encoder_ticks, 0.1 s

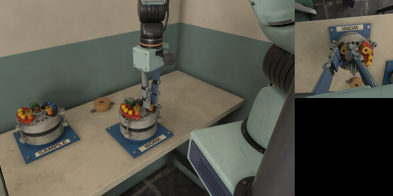R joints -76 32 -58 127 42 42 136, 364 165 146, 0 0 -100, -54 84 0, 27. Torso joints 377. Base. Camera -203 349 513, 82 -25 -52, -29 -96 0
1185,2415,1386,3498,2527,2530,3594,27,377,0,0,2048

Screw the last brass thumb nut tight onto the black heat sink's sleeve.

1243,2372,1463,3499,2455,2496,3338,27,377,0,0,2048
